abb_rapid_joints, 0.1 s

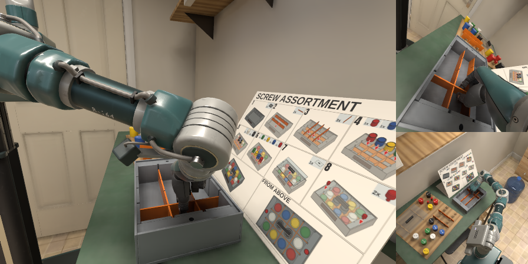R joints 62 78 -80 47 136 -89 -116, 405 -559 913, 2 7 -100, 21 97 7, 0, tips 15 37 124, 16 56 125, 7 45 63, -10 43 56, -22 41 51. Torso joints 738. Base. Camera 284 -882 1162, 42 88 -25, 91 -42 3
MoveAbsJ [61.6,77.6,-80.4,47.3,136.3,-88.7,-116.4], vmax, fine, tool0;
g_MoveTo 0.0;
Set_thumb [15.0,36.9,124.3];
Set_index [16.3,56.0,125.3];
Set_middle [6.8,45.4,62.9];
Set_ring [-9.7,43.4,55.6];
Set_little [-21.9,41.4,50.7];
Set_torso [738.0];
Set_base [0.0,0.0,0.0];

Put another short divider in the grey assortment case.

g_MoveTo 4.7;
Set_thumb [15.0,33.3,124.3];
Set_index [15.3,60.1,125.4];
Set_middle [6.8,45.4,67.6];
Set_ring [-9.7,41.8,59.7];
Set_little [-21.9,40.3,53.3];
Set_base [-0.2,-0.2,0.0];
